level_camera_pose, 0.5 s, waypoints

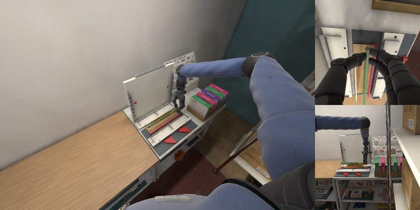R 182 796 726, 0 99 -12, 62 -10 -78, 1, tips 0 -12 176, 15 11 178, -15 11 178. Base. Camera 1747, 0 72 69, 100 0 0
R546699432500599488562490422001t500500500i500500500m500500500 B500500500

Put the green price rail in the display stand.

R546690431497600491562495422000t500521489i500483493m500483492
